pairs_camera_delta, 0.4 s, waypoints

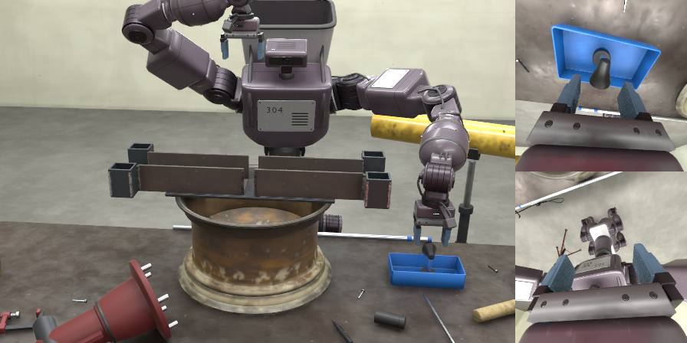R -43 -345 1757, 3 92 38, -98 -4 18, 94. L 458 179 1582, -1 93 36, -100 -4 8, 61. Camera 1658, 0 -93 -36

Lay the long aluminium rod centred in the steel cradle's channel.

R: position x=-46 y=+61 z=+13 rotation rx=+1.7 ry=+16.5 rz=+4.3 | L: position x=+10 y=-33 z=+21 rotation rx=+1.9 ry=-11.7 rz=-3.4 grip=+3
